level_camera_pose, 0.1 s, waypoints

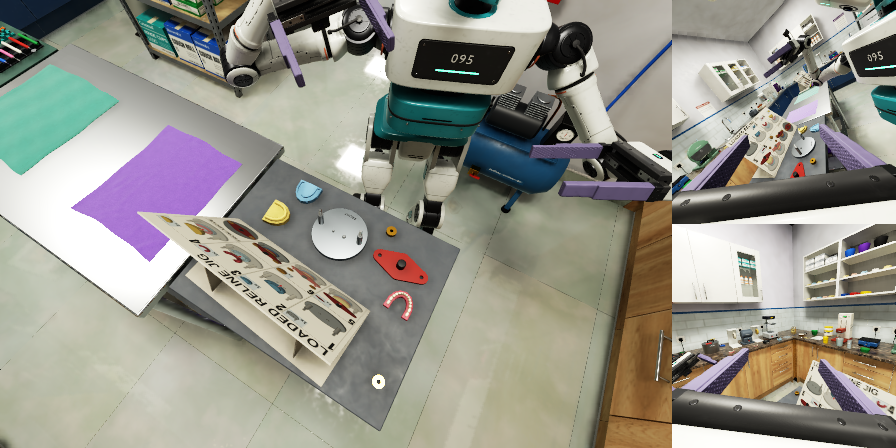R 10 288 415, 33 8 -94, -93 19 -31, 128. L 383 442 332, -99 12 10, 14 42 90, 128. Base. Camera 736, 0 89 45, 100 0 0
R502572354533508406407519469128 L596610333401512510514542590128 B500500500

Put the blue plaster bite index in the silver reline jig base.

B503500483
